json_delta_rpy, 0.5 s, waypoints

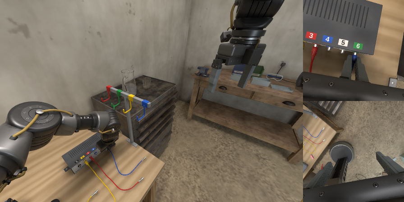R 393 -354 481, 0 0 -100, 0 -100 0, 110. L 641 97 34, 33 23 -92, 59 -81 1, 10. Base. Camera 138 -26 635, 81 -25 -53, -29 -96 0

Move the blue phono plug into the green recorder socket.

{"right": {"position": {"x": -1.4, "y": -0.2, "z": 0.9}, "rotation": {"roll": 0.0, "pitch": -0.1, "yaw": 0.0}}, "left": {"position": {"x": -0.9, "y": 0.1, "z": 2.3}, "rotation": {"roll": 0.1, "pitch": 0.5, "yaw": 0.0}, "grip": 0.18}, "base": {"forward": -0.4, "left": 0.0, "turn_left": -0.1}}
